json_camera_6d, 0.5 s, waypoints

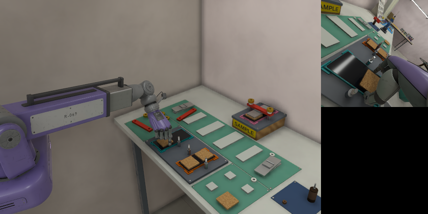R 19 139 1227, 7 86 50, 55 39 -74, 34, tips 15 9 122, 16 83 123, 7 33 75, -8 29 69, -17 31 61. Base. Camera 766, -7 -86 -50
{"arm": {"position": [0.019, 0.139, 1.227], "rotation": [0.831, -0.325, 0.451, 0.552, 0.387, -0.739], "gripper": 0.034, "thumb": [0.015, 0.009, 0.122], "index": [0.016, 0.083, 0.123], "middle": [0.007, 0.033, 0.075], "ring": [-0.008, 0.029, 0.069], "little": [-0.017, 0.031, 0.061]}, "base": [0.000, 0.000, 0.000]}

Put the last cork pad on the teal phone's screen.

{"arm": {"position": [0.112, 0.185, 1.076], "rotation": [0.832, -0.325, 0.450, 0.551, 0.387, -0.739], "gripper": 0.039, "thumb": [0.015, 0.007, 0.122], "index": [0.016, 0.087, 0.123], "middle": [0.006, 0.036, 0.087], "ring": [-0.009, 0.031, 0.078], "little": [-0.017, 0.031, 0.068]}, "base": [0.000, 0.000, 0.000]}
